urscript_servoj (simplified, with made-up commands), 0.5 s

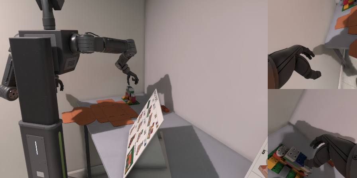R joints 84 37 -115 75 52 -70 109, 617 -310 155, -1 -3 -100, 59 -81 2, 45, tips 12 10 104, 20 67 106, 5 68 105, -8 35 51, -18 33 47. L joints -25 13 -6 140 1 -77 14, 342 199 133, 0 0 -100, -100 0 0, 49, tips 13 -8 104, 20 -70 106, 5 -70 105, -8 -34 55, -18 -33 50. Torso joints 826. Base. Camera -958 -773 570, 93 26 -27, 27 -96 0
right: servoj([1.4718, 0.6374, -2.0027, 1.3027, 0.9146, -1.2271, 1.8987])
right: rq_move(112)
right: set_thumb([0.012, 0.010, 0.104])
right: set_index([0.020, 0.067, 0.106])
right: set_middle([0.005, 0.068, 0.105])
right: set_ring([-0.008, 0.035, 0.051])
right: set_little([-0.018, 0.033, 0.047])
left: servoj([-0.4291, 0.2346, -0.0995, 2.4397, 0.0207, -1.3506, 0.2510])
left: rq_move(101)
left: set_thumb([0.013, -0.008, 0.104])
left: set_index([0.020, -0.070, 0.106])
left: set_middle([0.005, -0.070, 0.105])
left: set_ring([-0.008, -0.034, 0.055])
left: set_little([-0.018, -0.033, 0.050])
set_torso([0.826])
set_base([0.000, 0.000, 0.0000])

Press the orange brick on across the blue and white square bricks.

right: servoj([1.4389, 0.9532, -2.0643, 1.4543, 0.7898, -1.0687, 1.9092])
right: rq_move(115)
right: set_thumb([0.013, 0.010, 0.104])
right: set_middle([0.005, 0.069, 0.106])
right: set_ring([-0.008, 0.033, 0.055])
right: set_little([-0.018, 0.032, 0.048])
left: servoj([-0.4292, 0.2342, -0.1002, 2.4360, 0.0194, -1.3473, 0.2510])
left: rq_move(100)
left: set_thumb([0.013, -0.009, 0.104])
left: set_middle([0.006, -0.070, 0.105])
set_base([0.000, 0.000, 0.0001])
